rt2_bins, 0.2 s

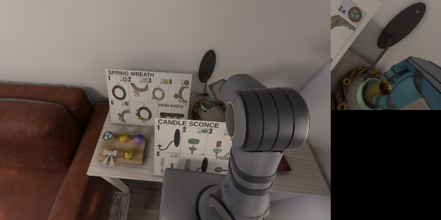R 496 19 192, 0 1 -100, 97 -24 0, 23, tips 11 21 104, 17 56 105, 3 56 105. Base. Camera 11 167 776, 57 7 -82, 12 -99 0

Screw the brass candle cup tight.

0 128 128 128 129 129 66 229 129 129 128 128 128 128 128 128 128 128 128 128
